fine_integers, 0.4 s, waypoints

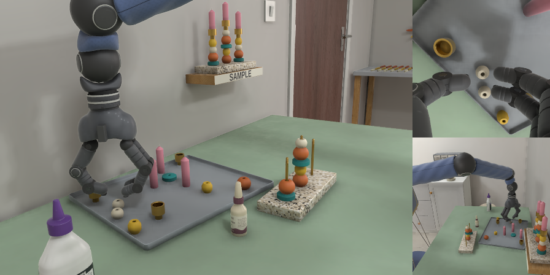R 920 -152 40, -1 0 -100, -90 -44 1, 30, tips 0 -27 159, 15 26 161, -15 25 160. Base. Camera 461 391 343, 40 -87 -27, -91 -41 -4
92009,-15185,4028,26561,-16638,-179,3004,0,-2676,15882,1517,2610,16056,-1517,2547,16034,0,0,0

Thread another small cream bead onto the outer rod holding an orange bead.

92067,-15282,727,26596,-16660,-87,3020,0,-2732,15868,1517,2571,16051,-1517,2494,16027,4,1,5
